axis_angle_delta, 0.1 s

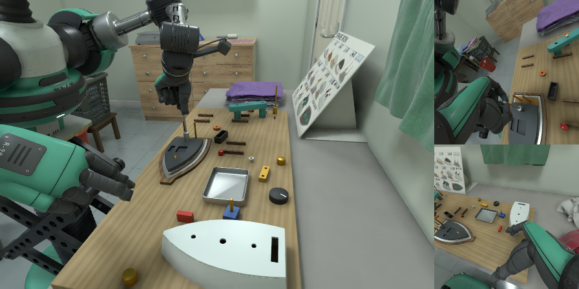R 418 -288 153, -17 57 -80, 98 2 -20, 96, tips 15 -9 124, 24 102 126, 7 103 125, -10 40 66, -21 39 60. L 439 44 123, -1 1 -100, 58 -81 -1, 0, tips 18 -38 106, 19 -53 108, 6 -45 62, -10 -43 56, -22 -42 51. Base. Camera 669 -533 364, -21 85 -48, 98 21 -4

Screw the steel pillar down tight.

right position: 0.0 0.0 0.0; thumb: 0.0 0.0 0.0; index: 0.0 0.2 0.0; middle: 0.0 0.0 0.0; ring: 0.0 0.0 0.0; little: 0.0 0.0 0.0
left position: 0.1 0.0 0.1; rotation: 0.00 0.00 1.00 6.5; thumb: 0.0 0.1 0.0; index: 0.0 -0.1 0.0; middle: 0.0 0.0 0.0; ring: 0.0 0.1 0.0; little: 0.1 0.1 0.1
base: 0.0 0.0 0.0
